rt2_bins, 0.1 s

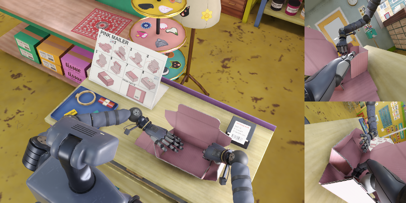R 575 -229 908, 39 2 -92, -5 100 0, 20, tips 15 30 124, 24 64 125, 6 64 125, -10 40 66, -22 39 60. L 512 -6 858, -12 -52 -85, -7 86 -51, 28, tips 56 -104 74, 27 -141 100, 4 -153 102, -18 -145 97, -39 -122 87. Base. Camera -199 -405 2190, 54 35 -76, 56 -83 1

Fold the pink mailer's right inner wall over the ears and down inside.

0 128 128 128 128 128 128 202 128 128 128 128 128 128 128 128 128 128 128 128 128 128 128 128 128 128 128 128 128 179 128 128 128 128 128 128 128 128 128 128 128 128 128 128 128 128 128 128
